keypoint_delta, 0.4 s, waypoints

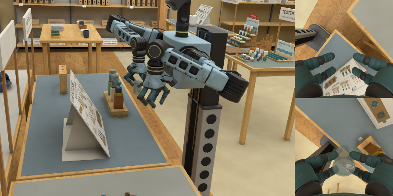R -22 539 1564, 0 100 -1, -86 1 51, 20, tips 19 -18 108, 19 18 108, -19 19 108, -19 -19 108. L 47 477 1171, 0 100 -1, -56 0 -83, 36, tips 19 26 110, 19 -26 110, -19 -26 110, -19 26 110. Base. Camera 728, 2 35 94, 100 -5 0

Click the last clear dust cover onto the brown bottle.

R429436572488500511514500496t500505497i500493495m500491495r500507496 L500500500500499500500500500t500500500i500500500m500499500r500500500
